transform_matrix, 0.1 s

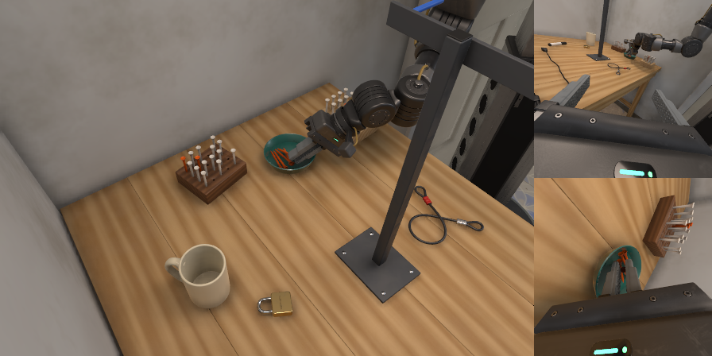R 350 -606 38, 19 -71 -68, 30 -62 73, 11. L 467 108 124, -9 -99 -7, -100 9 4, 110. Camera 983 -505 683, -64 -18 -75, -23 97 -3
right matrix: 0.936 0.299 0.187 0.350 0.339 -0.618 -0.710 -0.606 -0.097 0.728 -0.679 0.038; gripper: 0.011
left matrix: 0.035 -0.996 -0.088 0.467 -0.073 0.085 -0.994 0.108 0.997 0.041 -0.070 0.124; gripper: 0.110

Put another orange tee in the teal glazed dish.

right matrix: 0.933 0.307 0.189 0.351 0.346 -0.613 -0.711 -0.605 -0.103 0.728 -0.678 0.038; gripper: 0.022
left matrix: 0.035 -0.996 -0.088 0.467 -0.072 0.085 -0.994 0.108 0.997 0.041 -0.069 0.123
